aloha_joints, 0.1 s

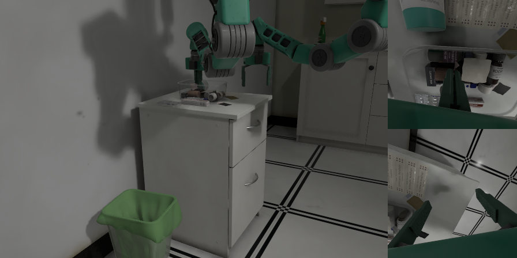R joints -29 11 40 61 122 145 151, 475 26 710, 0 0 -100, 0 -100 0, 104. L joints 7 -13 61 61 126 140 76, 476 292 695, 1 0 -100, -68 -73 0, 2. Torso joints 102. Base. Camera -1016 415 962, 95 -6 -29, -7 -100 -2
[0.119, -0.223, 1.069, 1.062, 2.202, 2.446, 1.326, 0.02, -0.504, 0.186, 0.692, 1.064, 2.136, 2.527, 2.641, 1.00, 0.102, 0.000, 0.000, 0.000]

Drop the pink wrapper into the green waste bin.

[0.119, -0.228, 1.135, 1.038, 2.142, 2.526, 1.265, 0.04, -0.504, 0.186, 0.692, 1.064, 2.137, 2.527, 2.641, 1.00, 0.102, 0.000, 0.000, 0.000]
